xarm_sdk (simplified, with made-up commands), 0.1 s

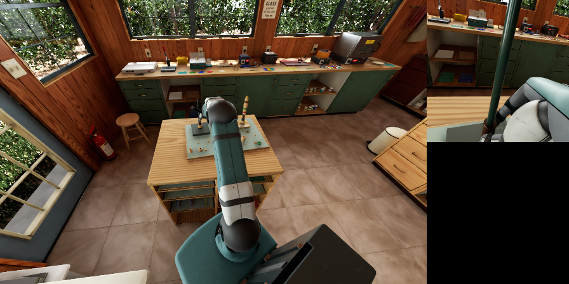R 752 -264 110, 43 27 -86, 54 -84 0, 6, tips 16 31 124, 16 59 126, 7 45 63. Base. Camera 7 128 723, 58 -39 -71, -56 -83 0
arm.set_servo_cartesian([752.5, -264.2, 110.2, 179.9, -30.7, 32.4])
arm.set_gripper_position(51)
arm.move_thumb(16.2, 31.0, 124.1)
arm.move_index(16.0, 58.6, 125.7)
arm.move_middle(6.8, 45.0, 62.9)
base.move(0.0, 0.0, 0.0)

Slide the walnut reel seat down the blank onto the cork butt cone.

arm.set_servo_cartesian([752.5, -264.1, 109.0, 180.1, -30.7, 32.4])
arm.set_gripper_position(93)
arm.move_thumb(16.2, 26.9, 124.1)
arm.move_index(14.9, 62.6, 125.7)
arm.move_middle(6.7, 44.9, 63.5)
base.move(0.2, 0.0, 0.0)
